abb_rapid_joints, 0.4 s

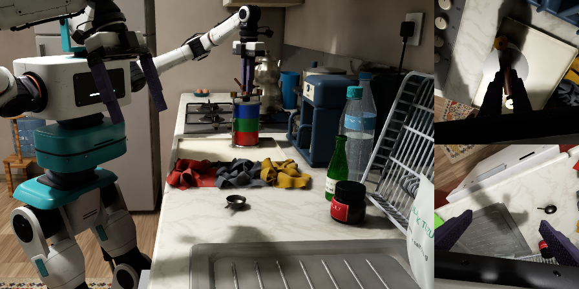R joints 139 45 -109 96 -72 88 -133, 509 -239 270, 37 0 -93, 0 100 0, 128. L joints 132 65 -105 84 105 -114 -96, 426 441 222, -1 0 -100, 90 -43 -1, 15. Torso joints 336. Base. Camera 1061 -867 446, -48 83 -29, 86 50 0
T_ROB_R: MoveAbsJ [138.7,45.2,-109.4,95.8,-71.6,88.3,-133.1], vmax, fine, tool0;
T_ROB_R: g_MoveTo 128.0;
T_ROB_L: MoveAbsJ [131.6,65.0,-105.4,83.9,105.2,-114.5,-95.6], vmax, fine, tool0;
T_ROB_L: g_MoveTo 14.8;
Set_torso [335.8];
Set_base [0.0,0.0,0.0];

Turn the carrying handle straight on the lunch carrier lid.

T_ROB_R: MoveAbsJ [138.7,45.5,-109.4,96.1,-71.7,88.3,-133.0], vmax, fine, tool0;
T_ROB_L: MoveAbsJ [133.2,61.8,-107.3,81.1,106.4,-113.7,-86.5], vmax, fine, tool0;
T_ROB_L: g_MoveTo 0.3;
Set_base [-0.1,-0.1,0.0];
